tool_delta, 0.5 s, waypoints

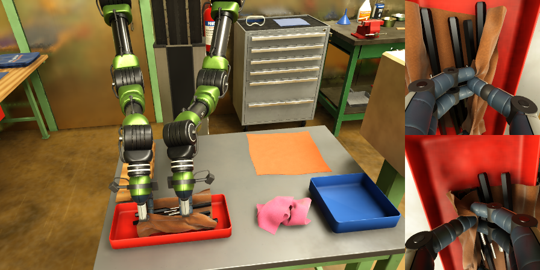R -186 658 597, 0 100 -2, -7 2 100, 0, tips 0 -4 140, 12 6 144, -12 6 144. L -72 658 609, 0 100 -3, 7 -3 -100, 0, tips 0 2 141, 12 -6 144, -12 -4 144. Base. Camera 1560, -2 54 84, 100 4 0

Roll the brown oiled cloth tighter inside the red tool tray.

R499486464500500500500t500510494i500489495m500489495 L500514464t500488494i500514494m500511495 B500500500
